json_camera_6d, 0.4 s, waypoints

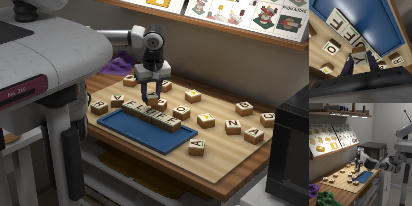R -12 -23 1534, -6 80 60, -94 15 -29, 38. Base. Camera 1624, 0 -89 -45
{"arm": {"position": [-0.012, -0.023, 1.534], "rotation": [0.326, 0.581, -0.746, -0.944, 0.153, -0.293], "gripper": 0.038}, "base": [0.000, 0.000, 0.000]}

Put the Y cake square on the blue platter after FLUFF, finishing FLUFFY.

{"arm": {"position": [0.068, 0.014, 1.461], "rotation": [0.657, 0.488, -0.575, -0.745, 0.303, -0.594], "gripper": 0.036}, "base": [0.000, 0.000, 0.000]}
